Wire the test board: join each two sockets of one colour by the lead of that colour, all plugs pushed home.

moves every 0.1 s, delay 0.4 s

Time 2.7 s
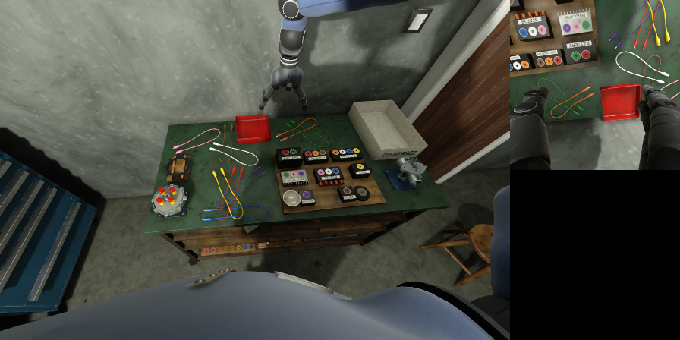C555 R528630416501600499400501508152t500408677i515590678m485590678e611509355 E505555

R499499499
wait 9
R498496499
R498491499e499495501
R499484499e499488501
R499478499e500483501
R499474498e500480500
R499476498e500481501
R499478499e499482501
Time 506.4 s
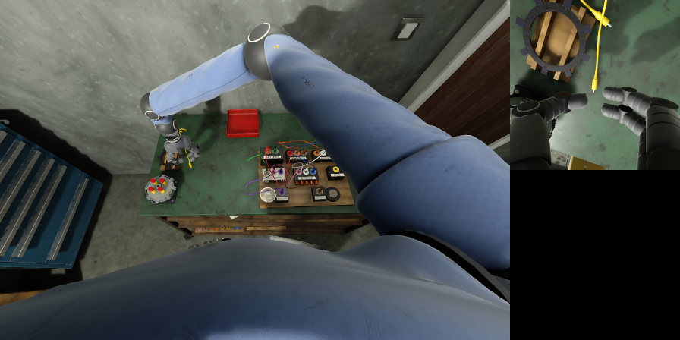C562 R415713375500600500591500542022t500477659i515521661m485521660e509573367 E500562

R501521499500503500500e506536494
R501529498500504500500e506544491
R501529499e502538490
R500525498501502500500
R501517499
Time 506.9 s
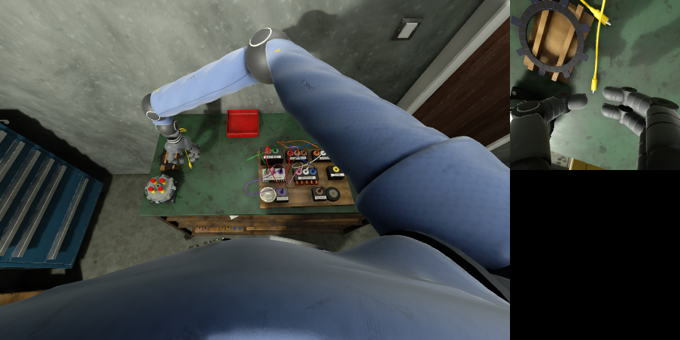C562 R415716376500600500591500541022t500477659i515521661m485521660e510576367 E500562

R507509501
R514501505
R516498506
R514498504
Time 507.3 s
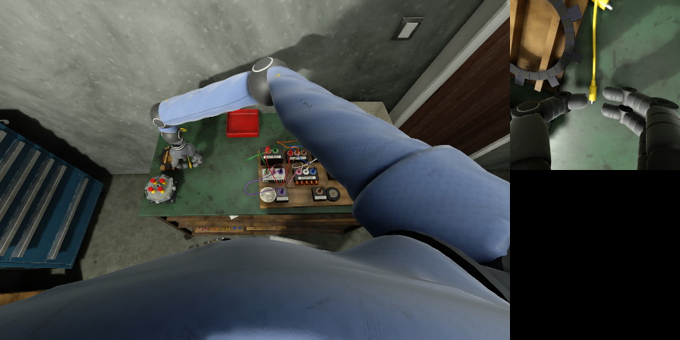C562 R415728375501600500593500537022t500477659i515521661m485521660e511591363 E500562

R506497502
R498494498
R497484497
R499474498500499500500
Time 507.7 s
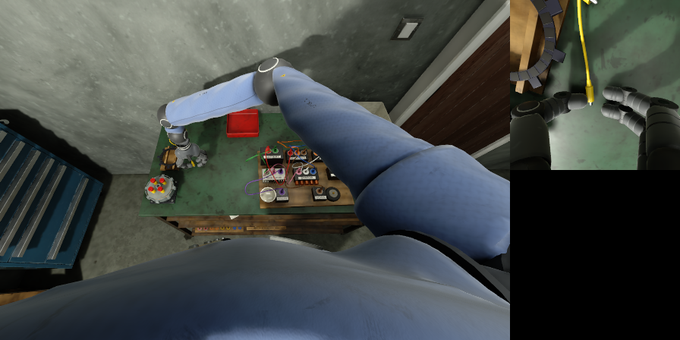C562 R420730377500600500593500537022t500477659i515521661m485521660e515592365 E500562

R500471499500492500500
R500474500499486500500
R500482500499490500500
R500490499
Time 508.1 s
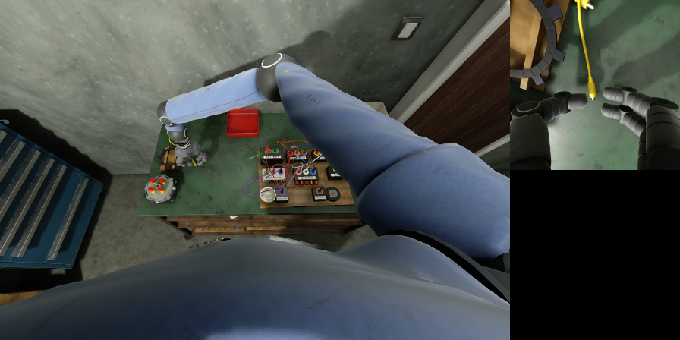C562 R421725378500600501593500537022t500477659i515521661m485521660e517590366 E500562

hold
R500498499
hold
hold
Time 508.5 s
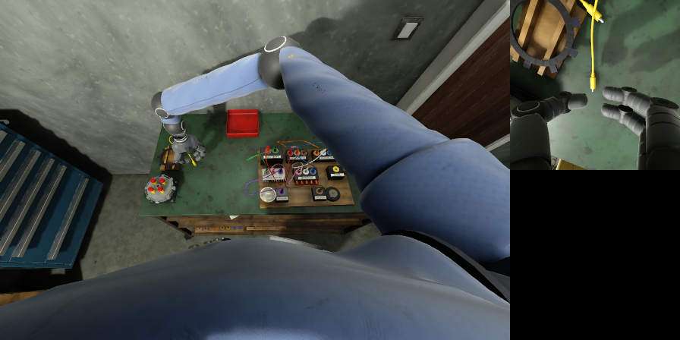C562 R421716378500600500587500550022t500477659i515521661m485521660e518582369 E500562

R495506506500498500500
R491515512500497500500
R490522513501497500500
R491526510501497500500e485526487
R495523506e492530488
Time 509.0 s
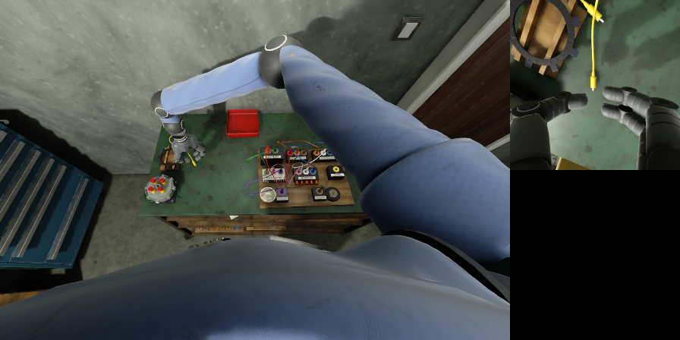C562 R421715378500600500587500550022t500477659i515521661m485521660e518581369 E500562

R499519501e496523491
R501513499
R501507499
R500504498
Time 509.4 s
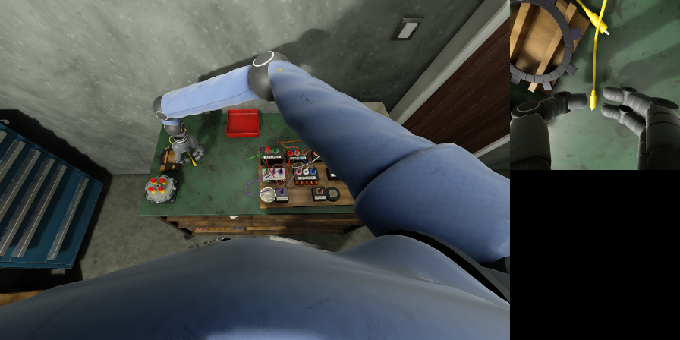C562 R417726383500600499584500554022t500477659i515521661m485521660e512588365 E500562

hold
hold
R499500499m500500501
R499499500t500503501i500497501m500497501
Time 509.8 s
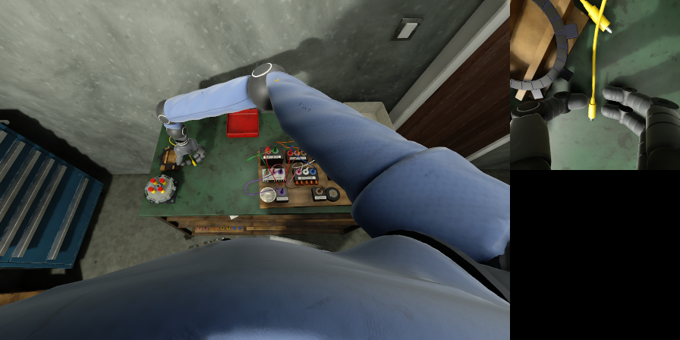C562 R416731384500600500584500554022t500477658i515521660m485521660e510594362 E500562

R499500500t500504499i500497499m500497499
R500502499t500509496i500494497m500494497
R500503499t500512494i500491496m500491496
hold
Rt500505498m500495499
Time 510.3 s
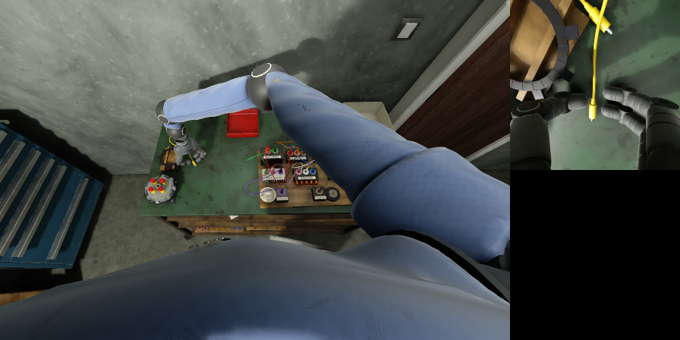C562 R416731384500600500584500554021t500477658i515521660m485521660e510594362 E500562

Rt500501501i500498501m500498501
Rt500504499i500496500m500495500
Rt500505498i500495499m500494499
Rt500504499i500496499m500495499
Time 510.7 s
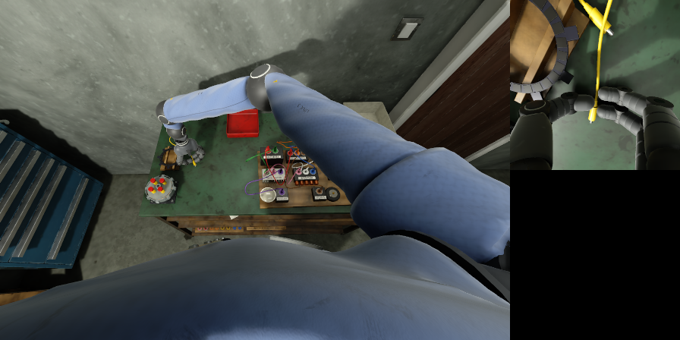C562 R416732384500600500584500554002t500489654i515513656m485514656e510595362 E500562

Rt500503500i500498500m500496500
Rt500501501i500500501m500498501
Rt500499502i500501501m500499501
Rm500499501
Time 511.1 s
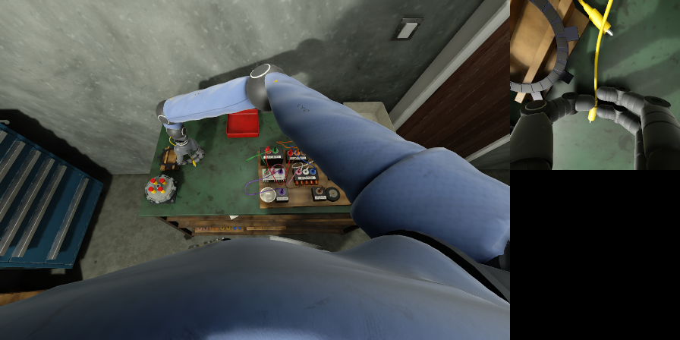C562 R416731384500600500584500554000t500489655i515511657m485513657e510595362 E500562

R501499499
R501497500
R501493500
R500488499t500501500i500499500
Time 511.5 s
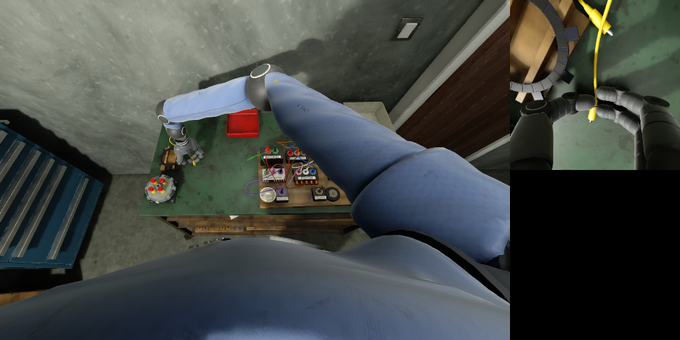C562 R416731385500600500584500554000t500489656i515511658m485513658e510595362 E500562

R500478499500501500500m500498500
R500466499i500498500
R499452500500503500500t500502499m500497499
R498443500500505500500t500503499i500497499
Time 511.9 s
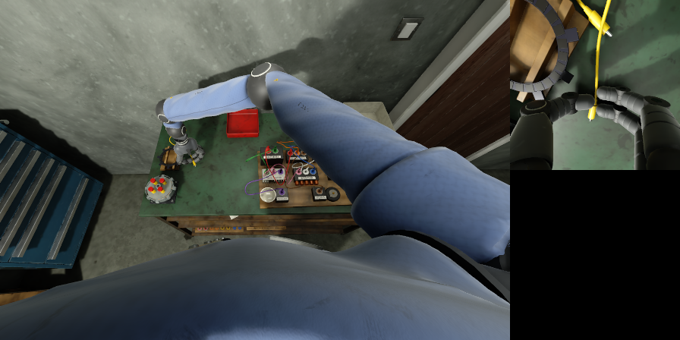C562 R416730385500600500584500554002t500488657i515512659m485513659e510594362 E500562

R497437501499506500500m500497499
R497435501499506499500t500504498i500497499m500496499
R496434502499507499500t500505497m500496498
R496433502499508500500i500496498m500495498
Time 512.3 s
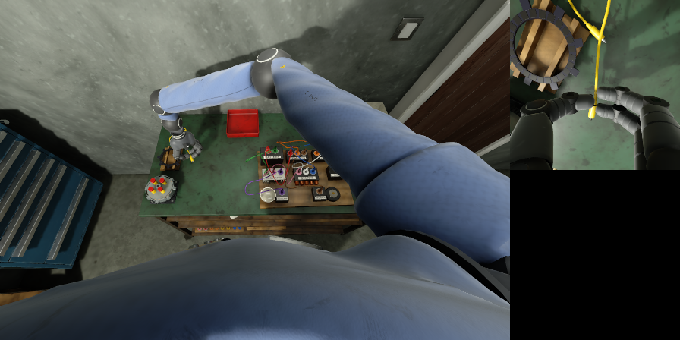C562 R416716385500600501586500552001t500488658i515511659m485512659e514585366 E500562

R496433503499508500500t500506497
R497433503499508499500i500496498m500494497
R496434502500508499500t500507496i500496498
R495433502500509499500t500508496i500495498m500493497
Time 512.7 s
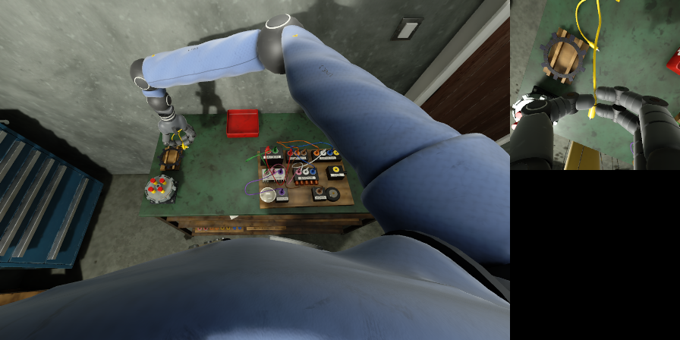C562 R415688386500600500590500543000t500488658i515510659m485512660e517569371 E500562

R495435502499509499500e496459498
R495433501499510500500t500508495m500492496e493448495
R495433501499510500500t500509494i500494497m500491496e494443492
R495434501500510500500t500510494e493444489
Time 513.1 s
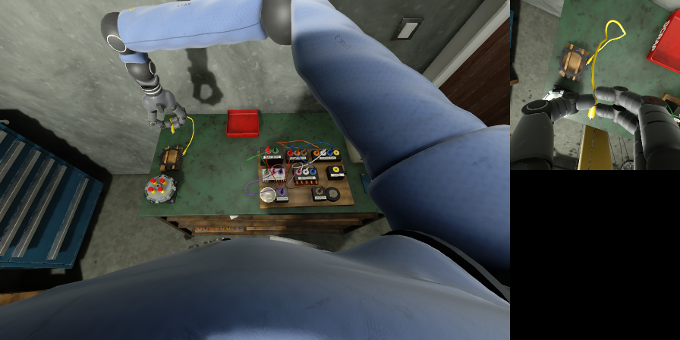C562 R413658387500600501595500532000t500489658i515509659m485512660e519552372 E500562

R495433501500510500500m500490496e492443486
R495434500499510500500t500510493i500494496m500490495e491447484
R495436499499511500500t500511493i500493496m500489495e491450482
R496444498500511500500e491455481
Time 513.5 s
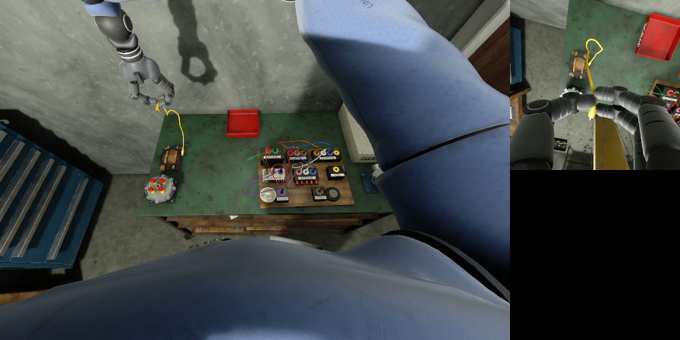C562 R412633388500600500598500519000t500489658i515508659m485512660e518530371 E500562

R495454497500511500500e490462481
R495468497499511500500i500493496m500489494e489471483
R495483499500511500500t500511493e490480487
R496493499500510500500t500510494i500494497m500490495e492487491
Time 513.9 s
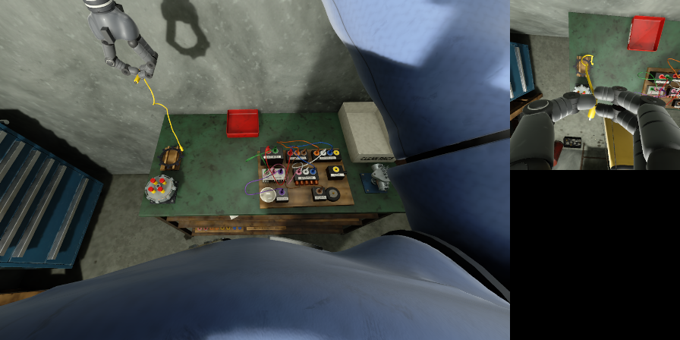C562 R409601389500600500600500501000t500490658i515507659m485512660e515505364 E500562

R498498498500506500500t500507496i500497498m500492497e495495496
Rt500505497i500498499m500494498
hold
R501499499t500504497i500498499
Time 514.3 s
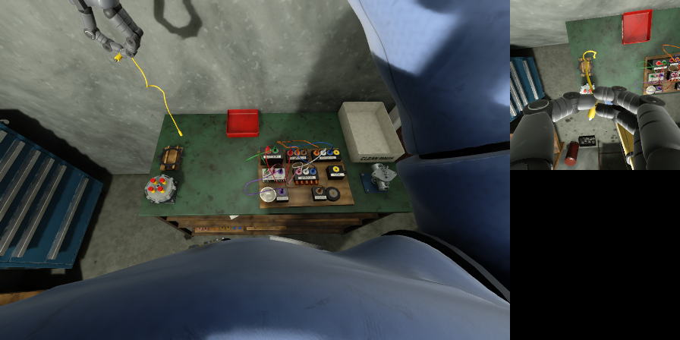C562 R407586389500600500599500483000t500490658i515507659m485512660e512490356 E500562

Rt500503498i500499499m500496498
hold
hold
R501499499500504500500e498498498
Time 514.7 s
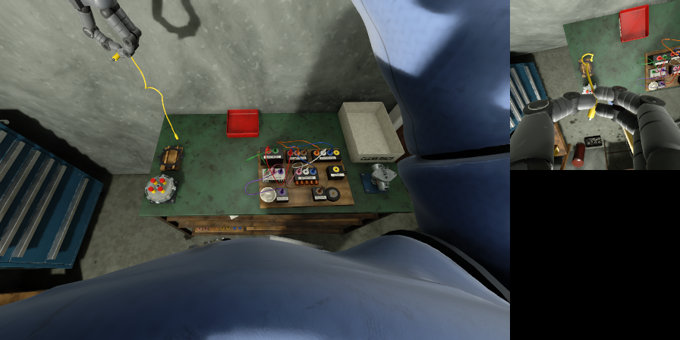C562 R406586389500600500598500478000t500490659i515508660m485511661e511488355 E500562

R502499500500509500500e498493495
R506498501500511500500e502491496
R513498504500511500500e508490498
R520498507500512500500e515488499
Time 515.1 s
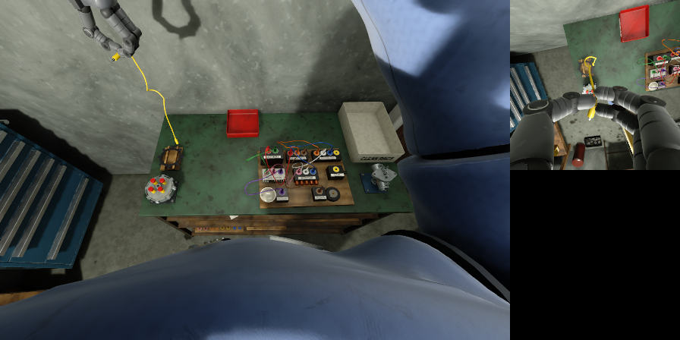C562 R406586389500600500598500478000t500489659i515508660m485511661e511489355 E500562

R525499509500512500500e519488500
R527498510500512501500e522491502
R529498510500512500500e522490501
R534498512500512500500e525490502
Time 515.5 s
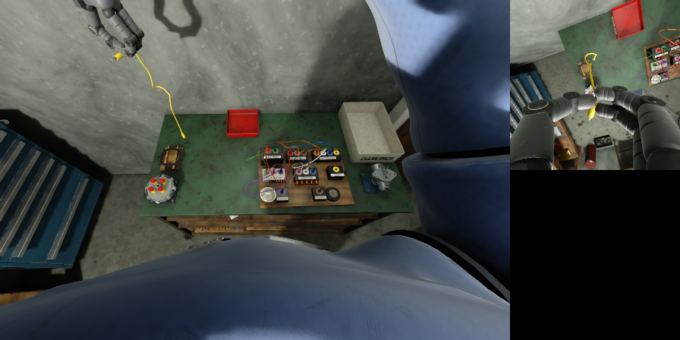C562 R409586390500600500593500463000t500489659i515508660m485511661e513484353 E500562

R539498514500512500500e532495506
R546499516500511500500
R553499519500511500500
R556498520499512500500
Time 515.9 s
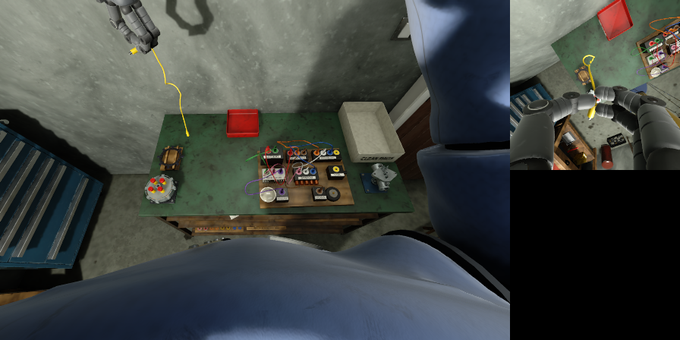C562 R421586395500600500585500447000t500489659i515508660m485511661e522478353 E500562

R557499520499512500500
R556499519500511499500
R556499520500511499500e540501502
R555499520500510499500e538501500
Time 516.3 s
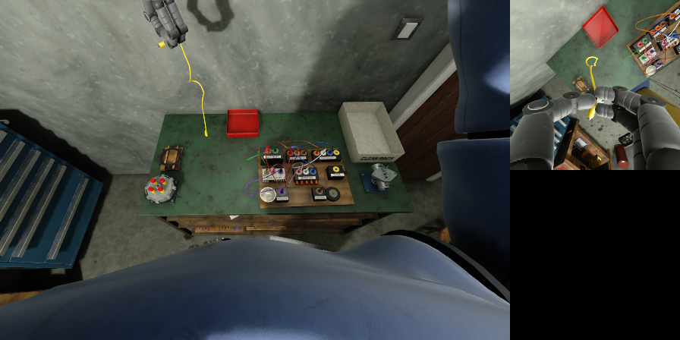C562 R441586403500600500574500432000t500489659i515508660m485511661e540476356 E500562

R556499521500510499500e538504500
R556499521500510499500e537505499
R556499521500510499500e535505498
R553499520500510499500e527496493
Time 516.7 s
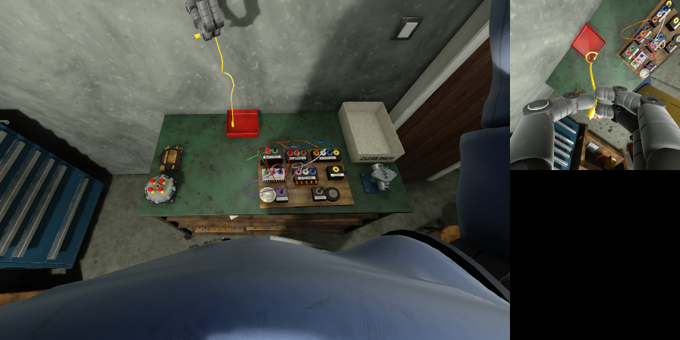C562 R466586413499600500560500420000t500489659i515508660m485511661e561477358 E500562

R547498518500510500500e519492491
R540497516501509499500e517497494
R534498513501509499500e516504498
R529499512500509499500e513506500
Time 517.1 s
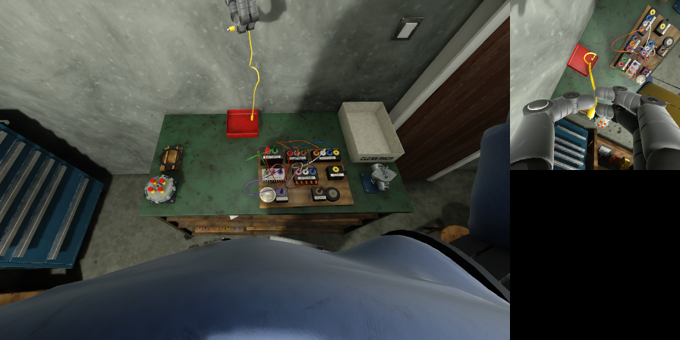C562 R492586423500600500547500412000t500489659i515508660m485511661e579478357 E500562

R528499512500508500500e512507501
R525506511500507500500e511509503
R522515509501507499500
R516526507501507499500
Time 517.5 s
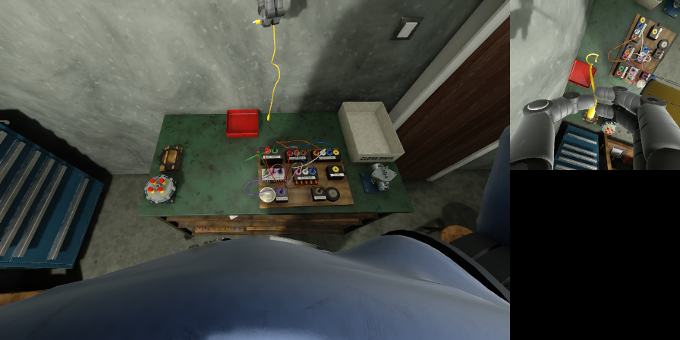C562 R511586431500600500534500406000t500489659i515508660m485511661e588476354 E500562

R509534505500507499500
R503533503500507500500
R499523501501506500500
R499511499
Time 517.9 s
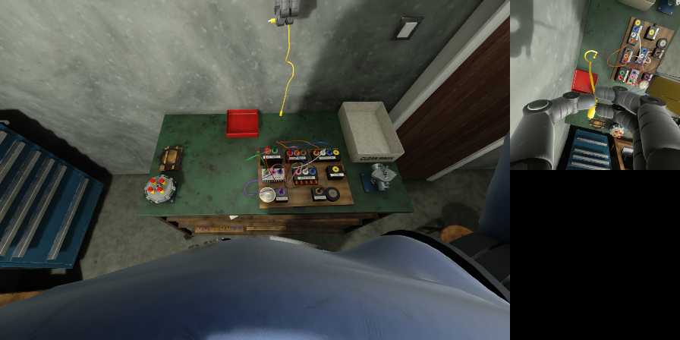C562 R523590437500600500522500402000t500489659i515508660m485511661e594479354 E500562

hold
R498498498500501500500
hold
hold
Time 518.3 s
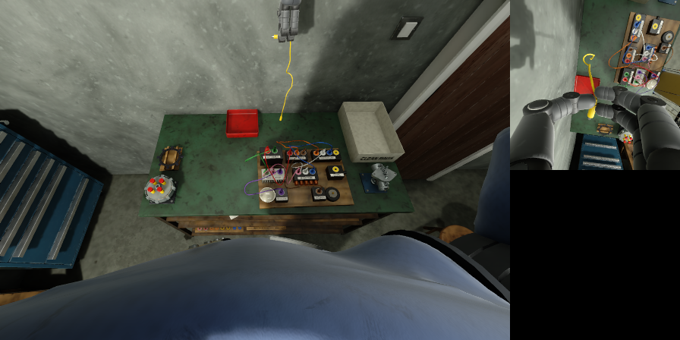C562 R525604438500600500512500401000t500489659i515508660m485511661e597488357 E500562

hold
hold
R497499498
hold
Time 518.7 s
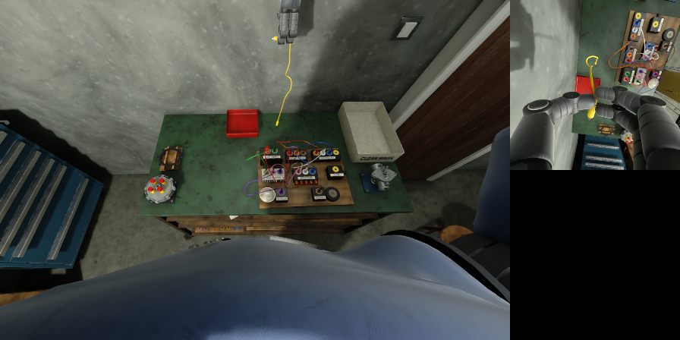C562 R525604439500600500511500401000t500489659i515508660m485511661e597488358 E500562

hold
hold
hold
hold
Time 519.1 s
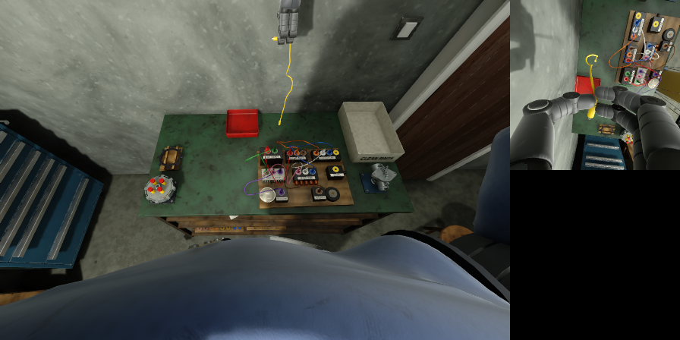C562 R525604439500600500511500401000t500489659i515508660m485511661e597488358 E500562

R512505488499507503500
R525511477499515506500e546513489
R534514471497522508500e556515483
R537515469496526509500e562523481
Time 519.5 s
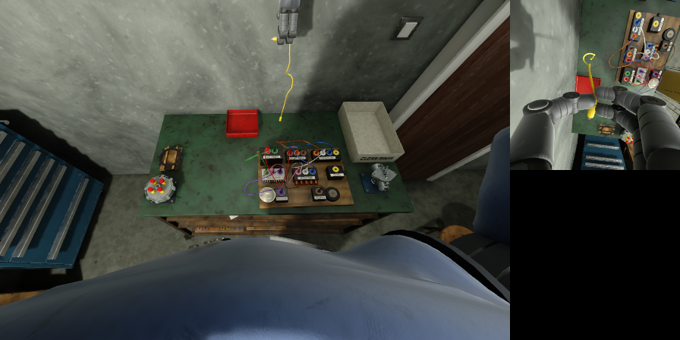C562 R525604439500600500511500401000t500489659i515508660m485511661e596488358 E500562

R535516469494529511500e566532478
R533516471492531512500e564537475
R532517472490532511500e561540472
R533519473487534512500e559543469
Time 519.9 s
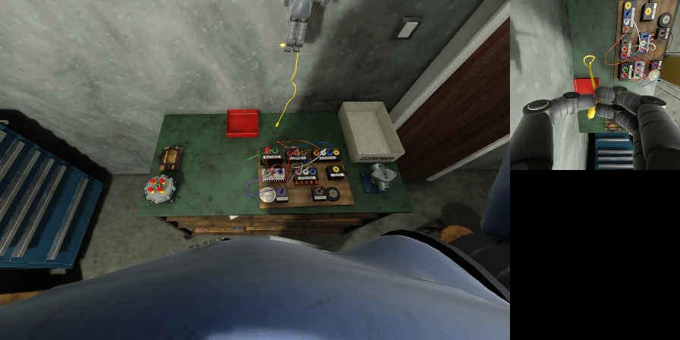C562 R535609431493600499490498400000t500489659i515508660m485511661e614492353 E500562

R533521474485535512500e555544466
R534523476483536512500e551546464
R532525478481535512500e544546465
R532526481479534512500e537542466
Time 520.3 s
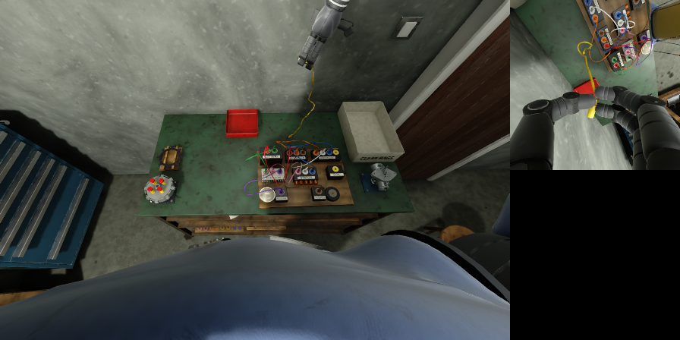C562 R547616420477597496453486413000t500489659i515508660m485511661e642506341 E500562

R530528483478532511500e530539469
R530531484476532511500e526539470
R528532486474530511500
R528533487473529510500
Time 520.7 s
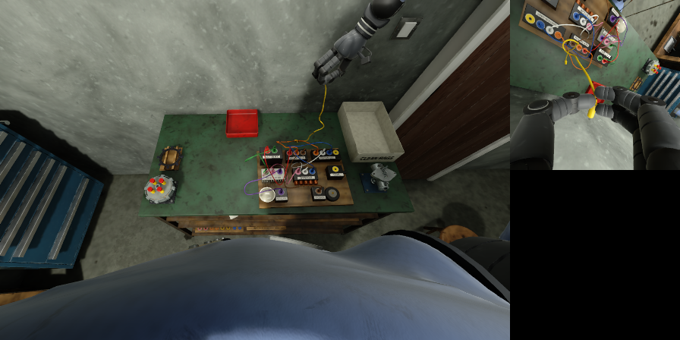C562 R564627408455589492419455463000t500489659i515508660m485511661e665526325 E500562

R528535488472527509500
R528537488471525509500
R527539488470523509500
R526542487469521509500e499532497
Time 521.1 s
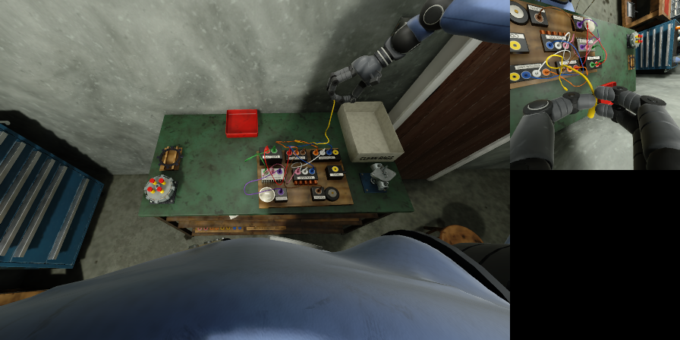C562 R577641402436576488424440524000t500489659i515508660m485511661e676542312 E500562

R523546488470519508500e495533501
R519550489471517507500e492537508
R514554490476513505500
R510558490483509504500
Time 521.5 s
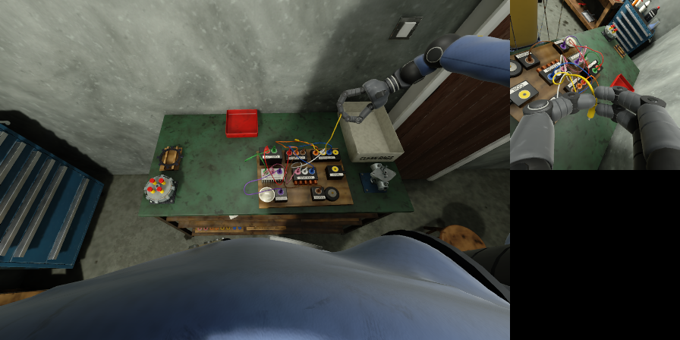C562 R589657397421560485451454574000t500489659i515508660m485511661e680557306 E500562

R506556493491505502500
R503550495497502500500
R500539497
R499528498
